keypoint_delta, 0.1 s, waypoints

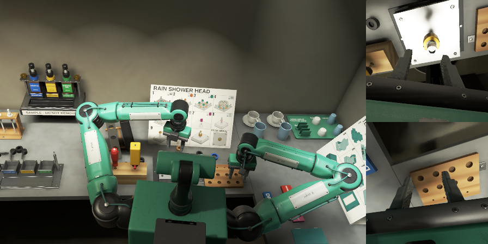R 350 1191 937, 0 100 1, -100 0 5, 50. L 73 1137 1036, -1 100 -3, 95 -1 -32, 50. Base. Camera 1306, 6 69 72, 100 -9 0

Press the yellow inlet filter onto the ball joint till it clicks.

R499500501500500499500500498 L483481510489500518518500468 B500500500
